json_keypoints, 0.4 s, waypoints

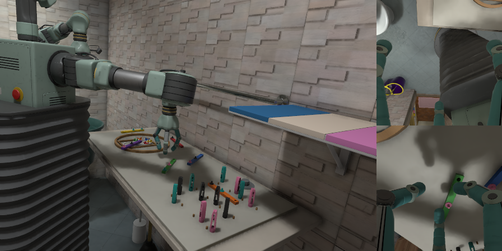R 278 -449 913, 0 1 -100, -14 -99 -1, 48, tips 0 -32 147, 28 16 146, -28 16 147. L 326 53 1166, 0 0 -100, 0 -100 0, 142, tips 0 82 147, 71 -41 147, -71 -41 147. Base. Camera -642 -867 1279, 91 33 -25, 36 -93 10
{"right": {"points": [277.5, -450.2, 1032.7, 282.9, -415.7, 912.9, 273.2, -483.3, 912.4], "thumb": [0.0, -32.2, 146.8], "index": [28.0, 16.0, 146.4], "middle": [-27.8, 16.0, 146.7]}, "left": {"points": [325.9, 53.0, 1285.9, 325.6, -27.8, 1165.8, 325.6, 134.3, 1166.0], "thumb": [0.0, 82.0, 146.6], "index": [71.1, -41.0, 146.5], "middle": [-71.1, -41.1, 146.5]}, "base": [0.0, 0.0, 0.000]}

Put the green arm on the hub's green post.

{"right": {"points": [242.7, -494.6, 1010.1, 239.1, -459.9, 890.3, 247.2, -527.9, 889.9], "index": [28.1, 16.0, 146.3], "middle": [-28.0, 16.0, 146.6]}, "left": {"points": [326.2, 53.3, 1285.8, 326.0, -27.6, 1165.7, 326.0, 134.5, 1165.9]}, "base": [-0.2, 0.1, 0.000]}
